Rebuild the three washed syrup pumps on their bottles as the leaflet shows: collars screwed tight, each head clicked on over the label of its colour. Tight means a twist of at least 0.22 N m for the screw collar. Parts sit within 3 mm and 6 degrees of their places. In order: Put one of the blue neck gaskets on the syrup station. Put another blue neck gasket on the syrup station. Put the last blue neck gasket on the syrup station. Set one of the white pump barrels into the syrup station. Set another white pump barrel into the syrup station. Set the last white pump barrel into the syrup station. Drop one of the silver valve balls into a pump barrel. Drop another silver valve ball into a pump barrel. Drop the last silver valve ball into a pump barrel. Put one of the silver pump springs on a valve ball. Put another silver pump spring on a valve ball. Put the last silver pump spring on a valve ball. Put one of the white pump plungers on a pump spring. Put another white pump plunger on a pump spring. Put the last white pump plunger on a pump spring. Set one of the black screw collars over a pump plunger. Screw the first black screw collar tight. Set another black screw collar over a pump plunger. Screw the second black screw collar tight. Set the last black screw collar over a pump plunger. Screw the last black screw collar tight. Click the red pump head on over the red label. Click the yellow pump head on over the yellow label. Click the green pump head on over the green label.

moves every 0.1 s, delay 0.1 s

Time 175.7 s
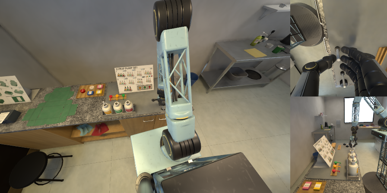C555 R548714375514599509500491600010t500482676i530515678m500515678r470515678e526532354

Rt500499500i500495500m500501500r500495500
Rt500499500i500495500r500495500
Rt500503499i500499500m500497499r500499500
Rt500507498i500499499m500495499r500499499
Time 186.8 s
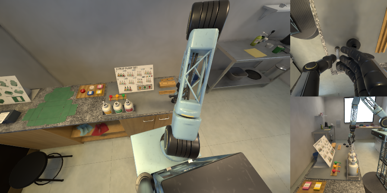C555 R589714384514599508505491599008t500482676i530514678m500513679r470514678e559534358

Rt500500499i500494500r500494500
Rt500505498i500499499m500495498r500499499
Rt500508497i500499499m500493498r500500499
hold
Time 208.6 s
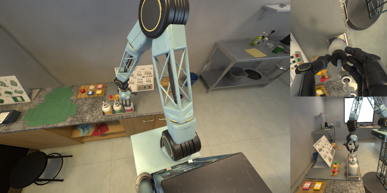C555 R462691372499600500470500405047t500466675i530526677m500536678r470525677e517525342

R499500499500555499500m500493499
R499500499500556500500
R499500500501556500500e478497481
R499500500500555499500
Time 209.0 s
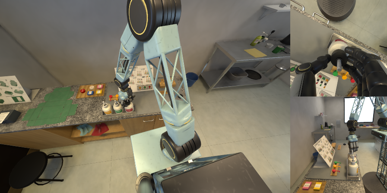C555 R462691372499600500410499457047t500466676i530526677m500535678r470525677e509523335

R499500500500555499500
R500500501500556500500
R500500501501556500500
R500500501500556499500
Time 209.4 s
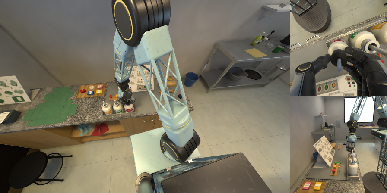C555 R462692372499600500407500537047t500466676i530526677m500535678r470525677e501522328

R500500501500555499500
R500500501500555500500e478503482
R500500501501556500500
R500501501500556499500
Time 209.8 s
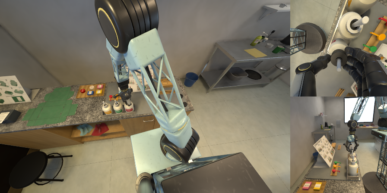C555 R462692372499600499464500593047t500465676i530526677m500535678r470525677e492523321

R501501502500555499500
R501500502500555499500
R501500501501555500500t500508498m500494499
R501501501501554500500
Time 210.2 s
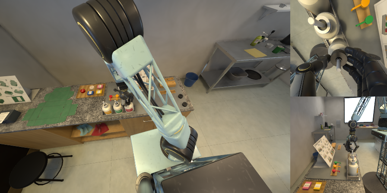C555 R462692372500600499543501590047t500465676i530526677m500535678r470525677e484525314

R502500501500553499500
R502500501500553499500
R501501500500552500500
R502500500500551500500
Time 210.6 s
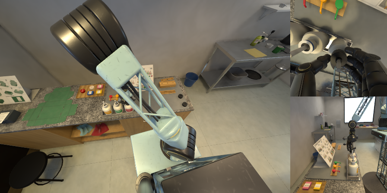C555 R462692372500600500595500533047t500465676i530526677m500535678r470525677e475528307

R502501500500551499500e475513481
R501501500500551499500
R501500499500550500500
R501500499500549500500
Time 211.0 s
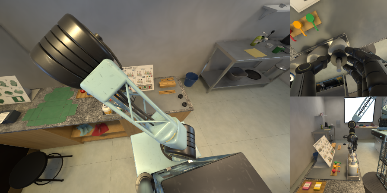C555 R462692372500600500591500459047t500465676i530526677m500535678r470525677e466533300

R501501499500546500500e478517482
R501500499500530499500
R501500499500512500500
hold
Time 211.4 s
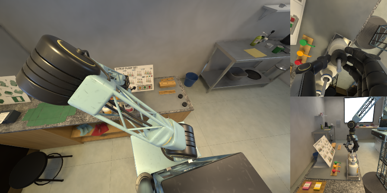C555 R462692372500600500550500414047t500465676i530526677m500535678r470525677e458539293

hold
R500500499500497499500t500506499m500495499
R500500499500495499500t500502500m500498500
R501500499500492500500t500499500m500501500
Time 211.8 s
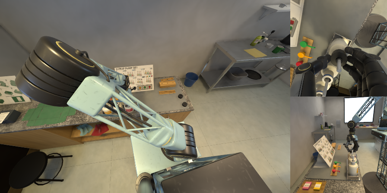C555 R462692372500600500549500413047t500465676i530526677m500535678r470525677e458539293

R501500499500489500500i500501500r500501500
R500500499500482500500t500499500i500502500m500501500r500502500
R500500499499474500500m500501500
R501500500499464500500t500498500i500504500m500503500r500504500
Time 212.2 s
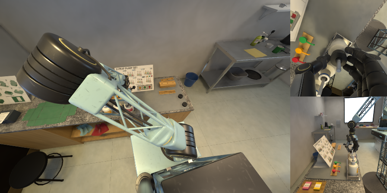C555 R462692372500600500563500422050t500463676i530527677m500536678r470525677e460537295

R501500501500456500500t500494499i500509500m500506499r500508500
R501500500500452501500t500493500i500510501m500505500r500511501
R500499500500450501500t500495500m500502500r500510501
R500499500500449500500t500499500m500499500
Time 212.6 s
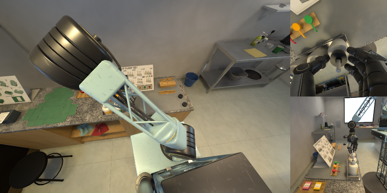C555 R462692372500600500596500472059t500459676i530534677m500541678r470533678e467532302

R500500500500448500500t500501500i500502500m500498500r500503500e519491515
R500500500500448500500t500502500m500498500
R501500500500447500500
R501499500499447501500
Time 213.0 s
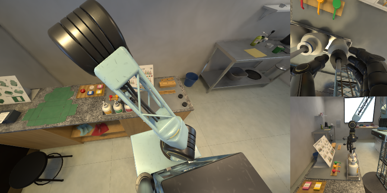C555 R462692372500600500589500546059t500458676i530538678m500540678r470539678e476528308

R501499500499446501500
R500499500500445500500
R500500500500445500500
R500500499499445500500
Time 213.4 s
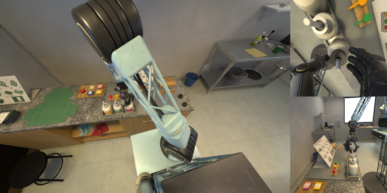C555 R462692372500600500529500596058t500459676i530539678m500539678r470539678e485525315

R501500501499445501500
R501499501500444501500
R500500500500444500500e516498514
R500500499500445500500
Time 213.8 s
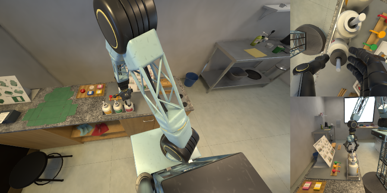C555 R462692372500600500449500586058t500459676i530539678m500539678r470539678e494523323

R500500500499445500500
R501500500499445500500
R501500500500445501500
R500500500500445501500
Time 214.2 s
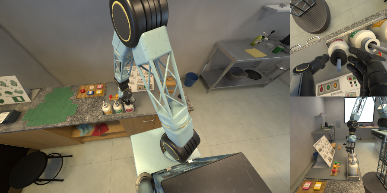C555 R462692372500600500402500522058t500459676i530539678m500539678r470539678e501523329

R500499500500445500500
R500500500500445500500e517502515
R500500500499444500500
R500500500499444500500
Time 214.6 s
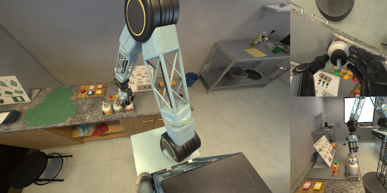C555 R462692372500600500417500444058t500459676i530539678m500539678r470539678e509523336

R501500501500445501500
R500500500500446501500
R500500500500446500500e518506515
R500500500500447500500
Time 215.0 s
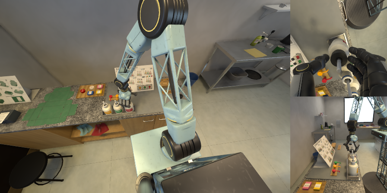C555 R462692372500600500485500401058t500459676i530539678m500539678r470539678e518525343

R500500500500447500500
R500500500500448500500
R500500500499449500500
R500500500499451501500
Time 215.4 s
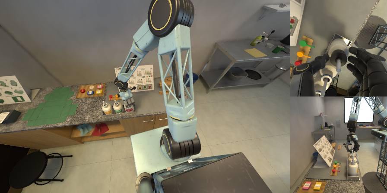C555 R462692372500600500559500419058t500459676i530539678m500539678r470539678e526528350

R501500500500468501500
hold
R499500499500499500500
hold
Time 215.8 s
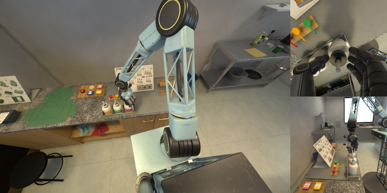C555 R462692372499600500590501456058t500459676i530539678m500539678r470539678e532531355

Rt500502500i500499500m500498500r500498500
R501500500500502500500t500505500i500495500m500495500r500495500
R500500500500504500500t500509500i500492500m500492500r500492500
R500500500500506500500t500511500i500489500m500489500r500489500
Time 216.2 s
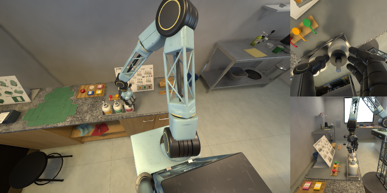C555 R462692372500600500589500454055t500460676i530538678m500538678r470537678e532531355

R500500500500509500500t500502499i500500501m500499500r500499500
R500500500500516500500t500503499i500502500m500498499r500501500
R500500500500525500500t500506497i500502499m500497498r500501499
R500500500500537500500t500507498i500499499m500495499
